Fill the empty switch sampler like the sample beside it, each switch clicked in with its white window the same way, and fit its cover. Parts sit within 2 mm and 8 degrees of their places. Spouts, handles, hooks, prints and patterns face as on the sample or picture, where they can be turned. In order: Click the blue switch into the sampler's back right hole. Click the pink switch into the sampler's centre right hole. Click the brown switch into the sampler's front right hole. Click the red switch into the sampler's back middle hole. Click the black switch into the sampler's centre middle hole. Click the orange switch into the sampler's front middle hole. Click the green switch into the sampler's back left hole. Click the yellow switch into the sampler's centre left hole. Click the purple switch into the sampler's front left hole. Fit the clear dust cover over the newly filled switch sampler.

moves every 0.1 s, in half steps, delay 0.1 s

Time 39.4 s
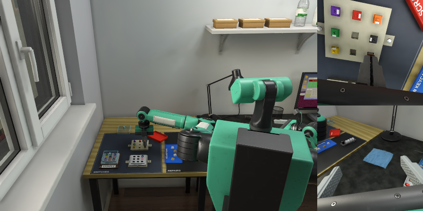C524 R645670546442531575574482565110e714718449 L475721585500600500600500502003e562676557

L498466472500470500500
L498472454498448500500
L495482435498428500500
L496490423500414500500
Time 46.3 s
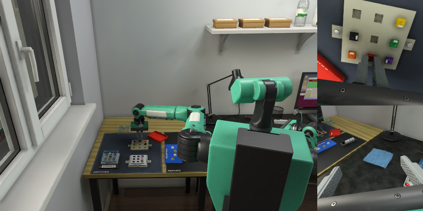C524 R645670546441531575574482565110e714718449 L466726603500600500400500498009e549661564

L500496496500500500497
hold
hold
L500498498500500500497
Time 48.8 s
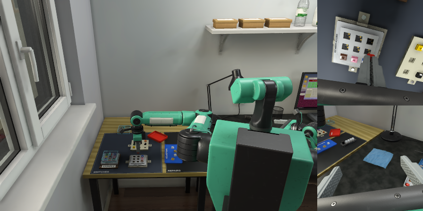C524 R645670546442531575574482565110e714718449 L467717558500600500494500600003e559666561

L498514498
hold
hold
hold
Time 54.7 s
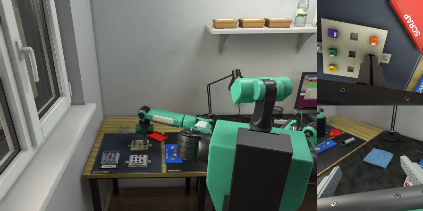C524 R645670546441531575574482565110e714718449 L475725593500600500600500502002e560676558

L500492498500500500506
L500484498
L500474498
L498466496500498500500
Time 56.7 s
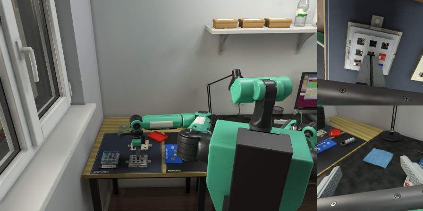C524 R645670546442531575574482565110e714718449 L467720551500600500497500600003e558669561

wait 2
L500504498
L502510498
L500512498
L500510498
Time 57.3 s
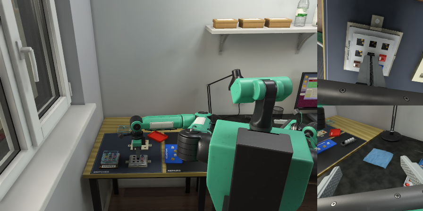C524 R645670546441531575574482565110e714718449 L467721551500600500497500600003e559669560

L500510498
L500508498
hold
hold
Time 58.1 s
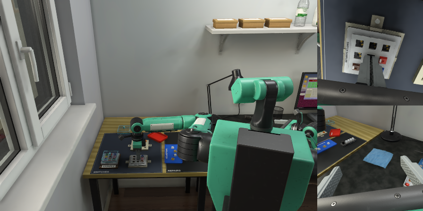C524 R645670546441531575574482565110e714718449 L467723551500600501497499600003e559671560

L500534498
hold
L500520498
L500504498
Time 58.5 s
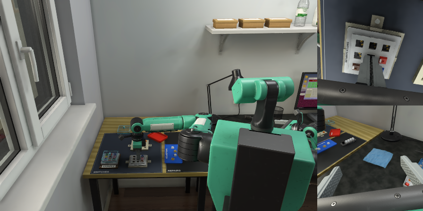C524 R645670546441531575574482565110e714718449 L467723551500600501497499600003e559671560

L500502498
L500500498
L500500498500500500500
hold
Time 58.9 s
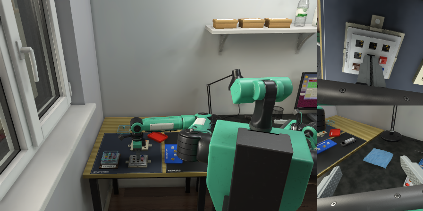C524 R645670546441531575574482565110e714718449 L467723551500600500497500600003e559670560

hold
hold
L500500498500500500510
L500498498500500500507
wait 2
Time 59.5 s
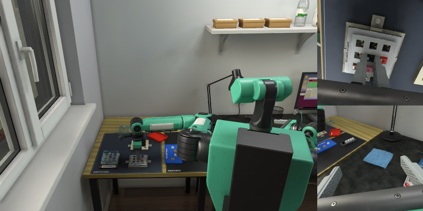C524 R645670546441531575574482565110e714718449 L467723551500600500497500600009e559670560

hold
L498490498
L500480502
L503474514
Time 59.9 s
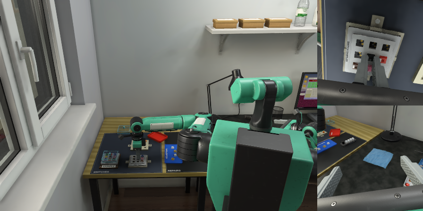C524 R645670546442531575574482565110e714718449 L467721551500600500497500600009e559669560

L505476533
L509480559
L513486581e514492497
L516492598
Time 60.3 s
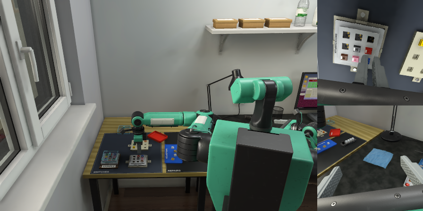C524 R645670546442531575574482565110e714718449 L469717564500600500497500600009e561666560

L517496602500502500500
L517498606
L517502604
L516506600
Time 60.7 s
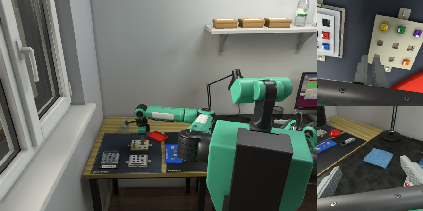C524 R645670546441531575574482565110e714718449 L472717583500600499498501600009e562664561

L515510590
L510518567
L506524545
L502526520
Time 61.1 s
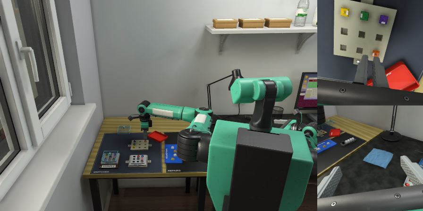C524 R645670546441531575574482565110e714718449 L475720601500600499498501600009e559664562

L502524504
L500522498
L500516498
L500508498
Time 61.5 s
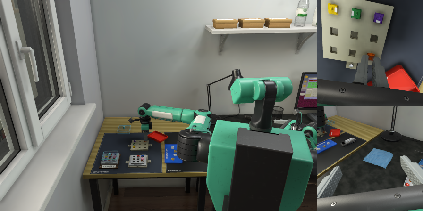C524 R645670546442531575574482565110e714718449 L475726603500600499498501600009e558667561

hold
hold
L498500498
L496498498
hold
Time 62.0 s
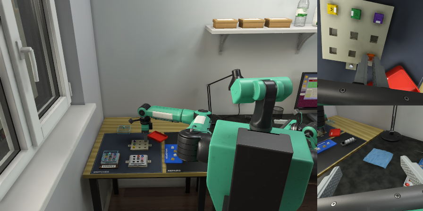C524 R645670546442531575574482565110e714718449 L475726603500600500498500600009e558667561

L498498498500500500497
hold
hold
L500498498502500500497
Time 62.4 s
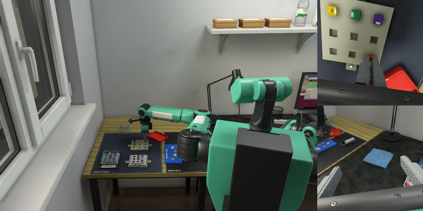C524 R645670546442531575574482565110e714718449 L475726603500600500498500600005e557667561

hold
hold
hold
L500492498
L500484498500500500506
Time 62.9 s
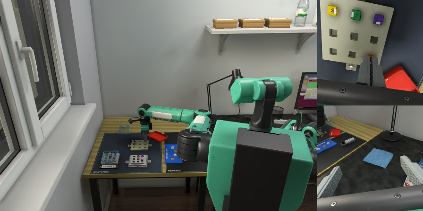C524 R645670546441531575574482565110e714718449 L475726603500600500498500600002e558666561

L498472498
L498466496
L498464480
L495466461
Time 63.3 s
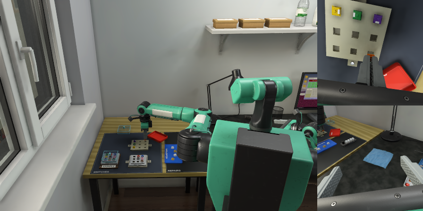C524 R645670546442531575574482565110e714718449 L475721602500600500498500600003e558664562

L490472433
L486480406498500500500
L483490388
L484494380
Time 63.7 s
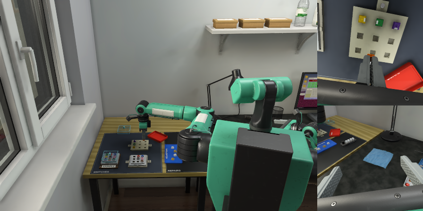C524 R645670546441531575574482565110e714718449 L473715589500600501498499600003e561662561

L482498378
L482502378
L484504384498498500500e486526499
L485506394e484526501
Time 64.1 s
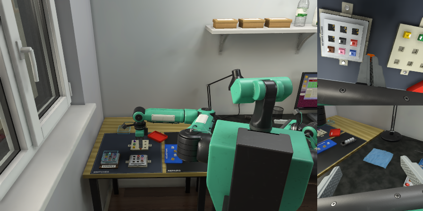C524 R645670546441531575574482565110e714718449 L469715560500600501498499600003e561666561

L489510419
L492514447
L496518474
L499522490
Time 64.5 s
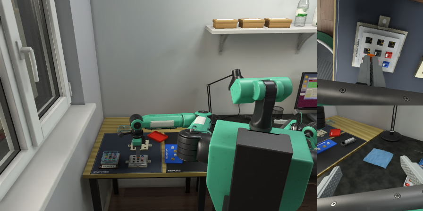C524 R645670546442531575574482565110e714718449 L467717546500600500497500600003e558668561

L500514498
hold
hold
L500502498
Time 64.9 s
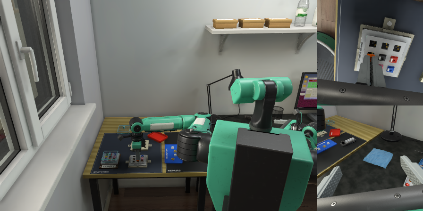C524 R645670546442531575574482565110e714718449 L467720545500600500497500600003e558670560

L500508500
L500510500
L500510498
L498510498
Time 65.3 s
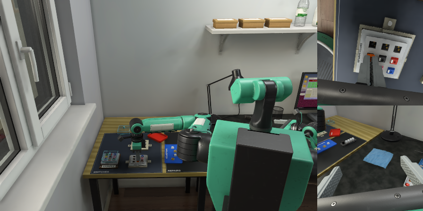C524 R645670546441531575574482565110e714718449 L467722545500600500497500600003e558671560

L498508498
L500504498
hold
hold
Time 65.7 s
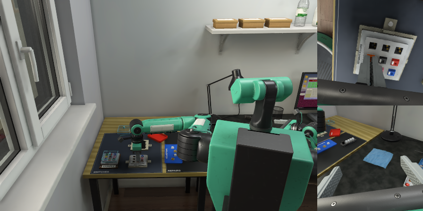C524 R645670546441531575574482565110e714718449 L467723545500600500497500600003e558672560

L500512498
L500522498
L500526498
L500532498
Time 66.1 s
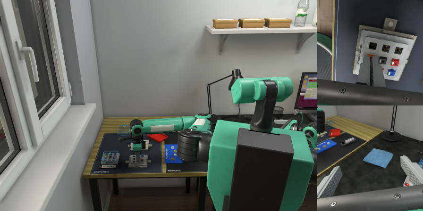C524 R645670546441531575574482565110e714718449 L467723545499600500497500600003e558672560

L500534498
hold
L500518498
L500504498
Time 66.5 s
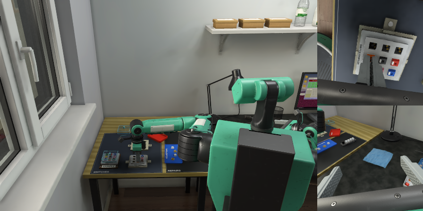C524 R646670546441531575574482565110e714718449 L467723545499600500497500600003e558672560

L500500498
hold
hold
hold
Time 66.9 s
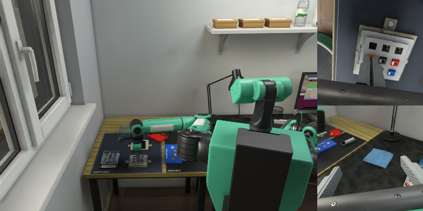C524 R645670546441531575574482565110e714718450 L467723545500600500497500600003e558672560

hold
L500498498500500500510
L500498498500500500507
hold
hold
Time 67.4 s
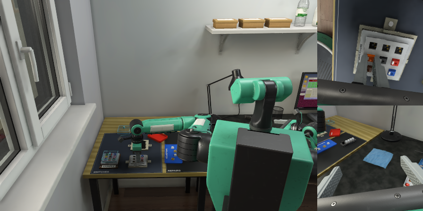C524 R645670546442531575574482565110e714718449 L467723545500600500497500600009e558672560

L498498498
L498490500
L498480502
L497474514
L493474530
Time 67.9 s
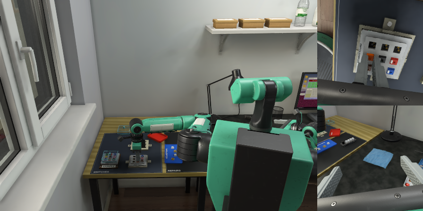C524 R645670546442531575574482565110e714718449 L467721546500600500497500600009e558670561

L489480555
L486488575
L482494591
L482494599
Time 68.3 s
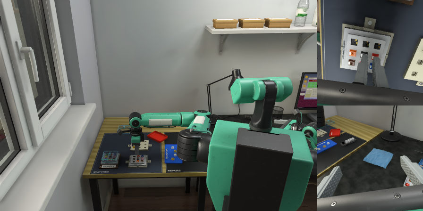C524 R645670546441531575574482565110e714718449 L464717559500600499497501600009e556666562

L482498599502502500500
L482502597
L482506593
L483510585
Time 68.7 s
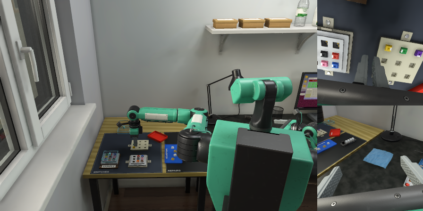C524 R645670546441531575574482565110e714718449 L461717578500600499498501600009e552664563

L486518565
L492526542
L496528518
L498524504
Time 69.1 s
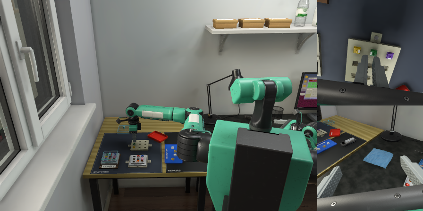C524 R645670546442531575574482565110e714718449 L458722593500600499498501600009e545666564

L500520498
L500516498
hold
L500502498
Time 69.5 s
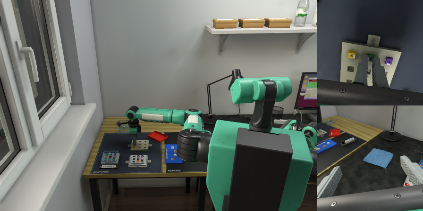C524 R645670546442531575574482565110e714718449 L458726594500600500498500600009e545667564

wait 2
L500500498
L498496498
hold
L498498498500500500497
L500498498
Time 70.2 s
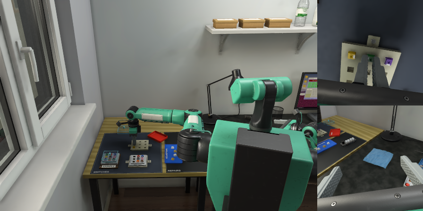C524 R645670546442531575574482565110e714718449 L457726594500600500498500600009e545667564

hold
L500498498500500500497
L500498498
hold
